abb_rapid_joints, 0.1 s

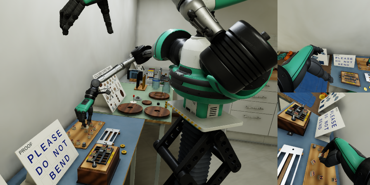R joints 33 78 -61 95 112 -33 -50, 421 -343 96, -2 8 -100, 73 69 4, 3, tips 15 33 124, 16 58 125, 6 44 66, -9 41 58, -22 41 52. L joints 102 43 -56 105 83 -95 68, 453 83 596, 0 -35 -94, -100 0 0, 96, tips 15 12 123, 21 -106 124, 4 -106 125, -13 -107 122, -28 -104 102. Torso joints 348. Base. Camera 524 677 611, -34 -89 -31, -94 34 6
T_ROB_R: MoveAbsJ [33.3,77.8,-61.2,95.2,111.8,-32.6,-50.0], vmax, fine, tool0;
T_ROB_R: g_MoveTo 3.2;
T_ROB_R: Set_thumb [15.2,33.0,123.5];
T_ROB_R: Set_index [15.8,58.4,124.7];
T_ROB_R: Set_middle [6.3,44.1,65.9];
T_ROB_R: Set_ring [-9.5,40.9,57.6];
T_ROB_R: Set_little [-21.5,40.9,52.3];
T_ROB_L: MoveAbsJ [102.4,42.8,-55.8,105.2,82.8,-94.9,68.0], vmax, fine, tool0;
T_ROB_L: g_MoveTo 96.0;
T_ROB_L: Set_thumb [15.1,12.0,123.1];
T_ROB_L: Set_index [21.1,-105.7,124.2];
T_ROB_L: Set_middle [4.0,-106.2,125.3];
T_ROB_L: Set_ring [-12.5,-106.9,121.5];
T_ROB_L: Set_little [-28.1,-104.4,102.2];
Set_torso [347.9];
Set_base [0.0,0.0,0.0];

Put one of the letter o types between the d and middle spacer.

T_ROB_R: MoveAbsJ [35.1,80.4,-64.6,104.7,95.0,-25.2,-20.8], vmax, fine, tool0;
T_ROB_R: g_MoveTo 0.0;
T_ROB_R: Set_thumb [16.1,42.2,120.9];
T_ROB_R: Set_index [16.8,49.6,121.8];
T_ROB_R: Set_middle [6.3,44.1,63.7];
T_ROB_R: Set_ring [-10.0,41.4,56.5];
T_ROB_R: Set_little [-21.4,41.6,51.3];
Set_base [0.1,0.0,0.0];
